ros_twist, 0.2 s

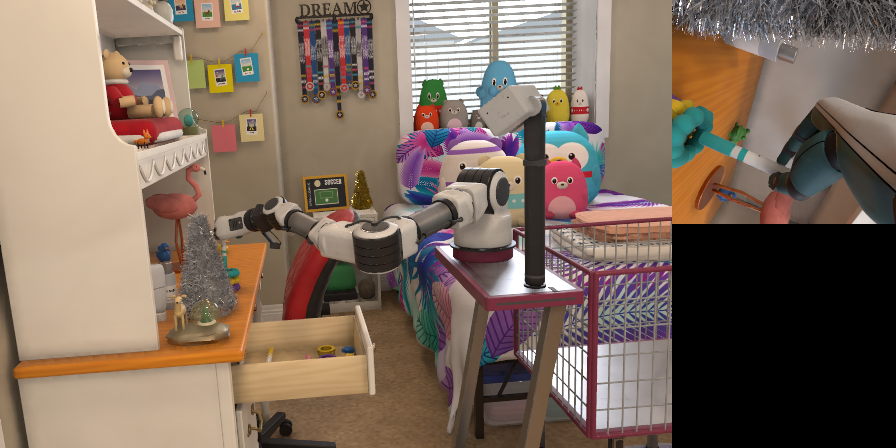R 988 -272 319, 33 -89 -31, 94 34 1, 4, tips 16 34 124, 16 60 125, 6 45 63, -10 43 56. Camera 750 1523 672, -5 -98 -19, -100 6 -6

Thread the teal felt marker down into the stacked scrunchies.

twist: {linear: {x: -0.002, y: -0.002, z: -0.102}, angular: {x: 0.00, y: 0.00, z: 0.00}}
gripper: {position: 0.000}
thumb: {thumb_x: 0.000, thumb_y: 0.000, thumb_z: 0.000}
index: {index_x: 0.000, index_y: 0.000, index_z: 0.000}
middle: {middle_x: 0.000, middle_y: 0.000, middle_z: 0.000}
ring: {ring_x: 0.000, ring_y: 0.000, ring_z: 0.000}
